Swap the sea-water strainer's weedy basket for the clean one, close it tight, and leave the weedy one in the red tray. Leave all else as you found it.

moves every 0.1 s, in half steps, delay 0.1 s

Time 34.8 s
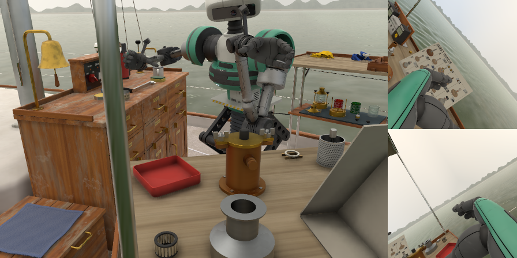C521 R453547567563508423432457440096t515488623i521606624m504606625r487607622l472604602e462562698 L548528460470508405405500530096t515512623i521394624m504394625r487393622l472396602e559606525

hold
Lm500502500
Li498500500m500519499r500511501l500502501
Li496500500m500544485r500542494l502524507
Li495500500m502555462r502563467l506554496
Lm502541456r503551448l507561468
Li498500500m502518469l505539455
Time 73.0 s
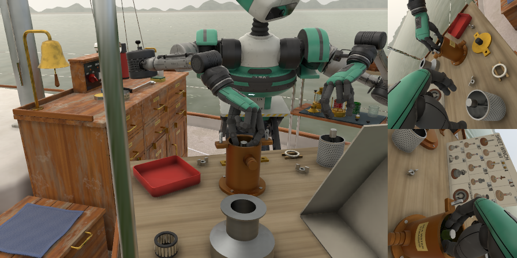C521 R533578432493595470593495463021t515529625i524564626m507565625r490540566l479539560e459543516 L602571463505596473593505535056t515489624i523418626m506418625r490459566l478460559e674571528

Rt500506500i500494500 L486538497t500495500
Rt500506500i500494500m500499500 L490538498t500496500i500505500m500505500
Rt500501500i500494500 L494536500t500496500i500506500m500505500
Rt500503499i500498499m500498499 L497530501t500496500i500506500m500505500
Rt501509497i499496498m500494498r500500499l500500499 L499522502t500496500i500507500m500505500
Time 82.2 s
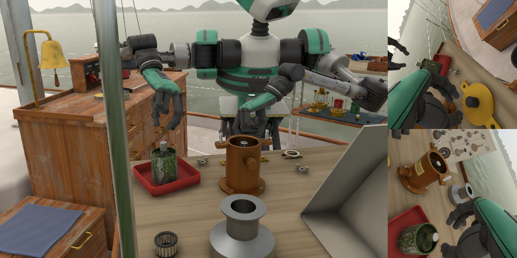C521 R483568440484595473578495438032t515523624i524570625m506570625r490541566l478539560e441541542 L542591465495594467600505498021t515471624i523436625m507435625r490459566l479461560e645568504

Rt500497501i499506502m500496498
Rt500486502i497517502m499484487
Rt500474501i494527501m499475469 L499500502
Rt501470498i494528497m500478460
Rt501478497i494518496m501490469
Rm501498481
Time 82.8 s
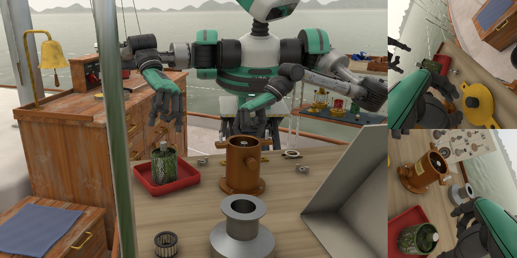C521 R484568440484595473578495438057t515499626i519598627m505545594r490541566l478539560e441541542 L542591465495594467600505498021t515471624i523436625m507435625r490459566l479461560e645568504

Rt500496499m500500491
Rm500500495
hold
L498502499t500503500i500497500m499497500
L491522501500498500500t500506500i500493500m499494500
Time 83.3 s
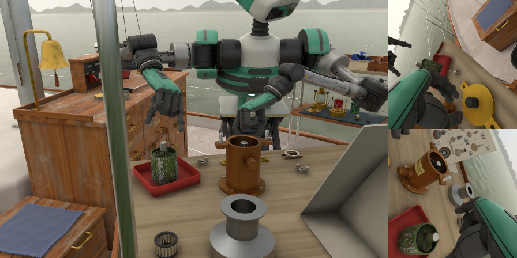C521 R484568440484595473578495438071t515488623i515605624m506543574r490541566l478539560e441541542 L542591465495594467600505498021t515471624i523436625m507435625r490459566l479461560e645568504

L484542503500496500500i500494500
R500500500 L486548503500496500500
L491540501500496500500
L497532501
L499526502
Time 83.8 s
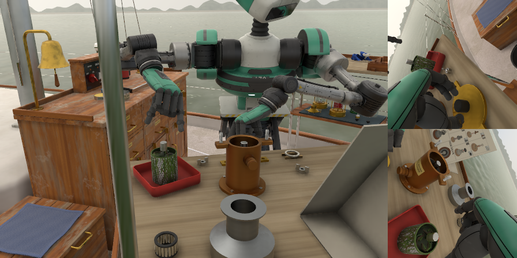C521 R483569440484595473578495438071t515488623i515605624m506543574r490541566l478539560e441541542 L539601466496594467600505502032t515477624i523429625m506429625r490459566l479461560e643572505

L502514501
hold
hold
hold
Rt500505501i500495501 Lt500495500i500505500m500505500
Rt500511501i500489501
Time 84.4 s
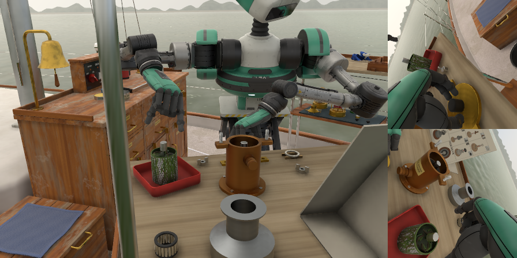C521 R484569440484595473578495438071t515488623i515605624m506543574r490541566l478539560e441541542 L539603466496594467600505502032t515477624i523429625m506430625r490459566l479461560e644574505

Rt500512501i500488501 Lt500495500i500505500m500505500
Rt500513500i500491499 Lt500496500i500505500m500505500
Rt500512500i500490500 Lt500496500i500505500m500505500
Rt500512500i500488500 Lt500496500i500505500m500502500
Rt500513500i500487500 Lt500501500i500501500
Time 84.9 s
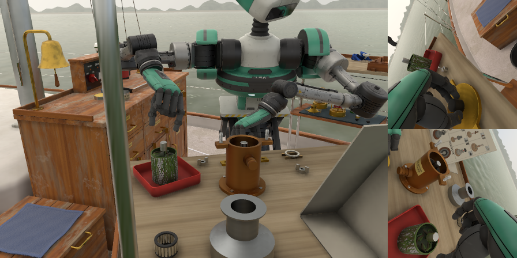C521 R483569440484595473578495438043t515507624i515587626m506543574r490541566l478539560e441541542 L539603466496594467600505502019t515470624i524437626m506436626r490459566l479461560e644574505

Rt500511500i500489500 L500500500t501492498i499504499m500505498r500500499l500500499
Rt500510500 Lt502484495i499508497m500509496r500500497l500500497
Rt500507500i500495500 Lt502477492i498511496m500512495
Rt500502500i500496500 Lt502479492r500500497l501500497
Rt500498500i500498500 Lt502478492i498511496r500500497l501499498
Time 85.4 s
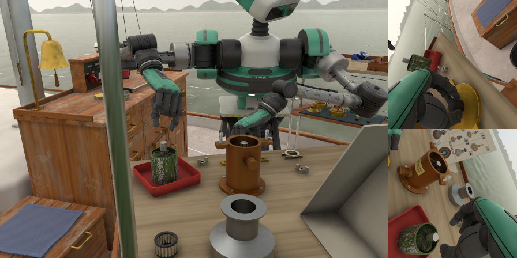C521 R484569440484595473578495438021t515522624i515573626m506543574r490541566l478539560e441541542 L539603466496594467600505502015t515469624i523439625m506438625r490460563l479461557e643574505

Rt500505499i500492499m500500499r500500499l501500499 Ll501499498
Rt500502500i500498500m500501500r500499500l501500500 Lr500500497l500500498
R494494498503502497500t500506499i500494499r500500499l500500499
R485484495512504491500t500499500i500502500r500499500l500501500 L500498500r500500497l500500498
R479474493517504489500
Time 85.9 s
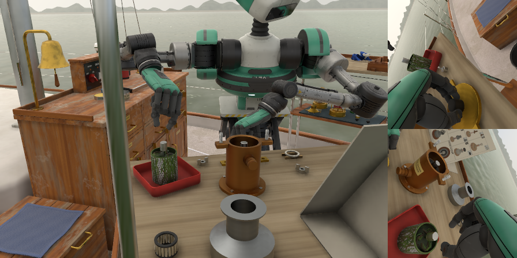C521 R483568440486596475577495437015t515525624i516567625m506544574r490540566l479539559e441541541 L539603466496594467600505502015t515469624i523439625m506437625r490460559l479460554e643574505

R479472493517504487500r500500501l500500501e512484472 L500496500
R481474493517504487500 L500488500r499499498l500499498e503490497
R481472493519504490500 L500478500
R483472494519506490500 L500458500
R485474495517506489500 L499436502r500498499l500499499
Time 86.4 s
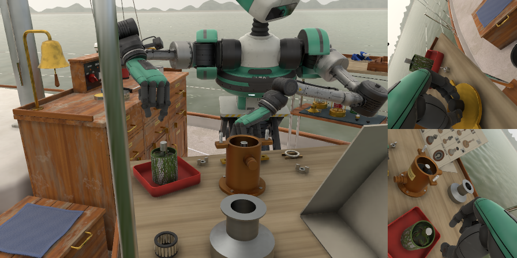C521 R478561438496600492575498433018t515523624i516570625m506544574r490540566l478539560e445538535 L539601465496594467600505502015t515469624i523439625m506438625r490459556l478459551e644572505

R489480496513504492500 L499412497
R494490498508502496500 L497398490499502502500
L497394480
R501498503 L494394468
L491402454
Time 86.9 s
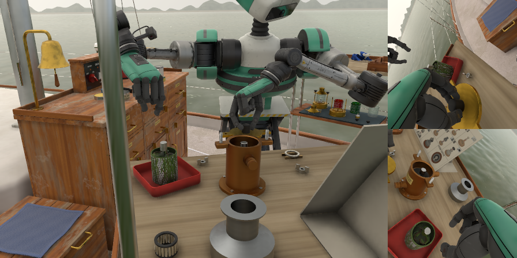C521 R476558437500600500573500431018t515523624i516570625m506544574r490540566l478539560e448536530 L538577462495594467600506501015t515469624i523439625m506438625r490457556l478458550e640563500

L486414438500502500500
L484434420
L481458406498502499500
L481484406498502499500
L484502415
